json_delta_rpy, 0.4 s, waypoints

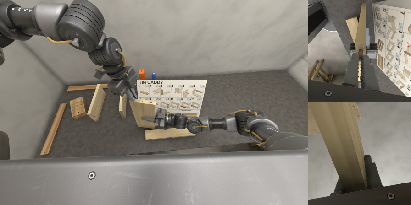R 394 47 167, 17 98 1, -98 17 0, 18. L 400 80 359, -11 -24 -97, 91 -42 0, 6. Base. Camera 118 -3 764, 53 -2 -85, -3 -100 0

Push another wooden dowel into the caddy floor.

{"right": {"position": {"x": 0.0, "y": 0.6, "z": -2.0}, "rotation": {"roll": -0.4, "pitch": 0.3, "yaw": 0.0}, "grip": 0.00}, "left": {"position": {"x": 0.1, "y": 0.4, "z": -8.0}, "rotation": {"roll": -0.1, "pitch": -0.1, "yaw": 0.2}, "grip": 0.00}, "base": {"forward": -0.1, "left": 0.0, "turn_left": 0.0}}
